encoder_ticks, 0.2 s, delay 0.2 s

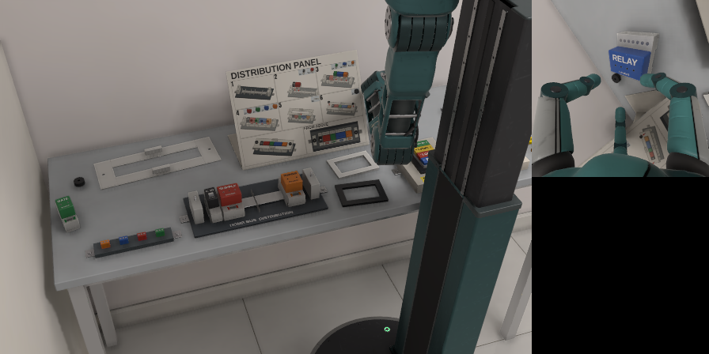R joints 106 6 89 -53 -42 -97, -130 -468 116, -23 -55 -81, 86 27 -43, 67, tips 0 -42 152, 36 21 152, -36 21 152. Torso joints 834. Base. Camera 640 971 1159, -20 -74 -64, -96 28 -2
3259,2122,3057,1450,1566,945,67,0,-42,152,36,21,152,-36,21,152,834,0,0,2048

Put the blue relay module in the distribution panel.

3294,2150,2951,1322,1791,805,67,0,-41,152,36,21,153,-36,21,152,834,0,0,2048
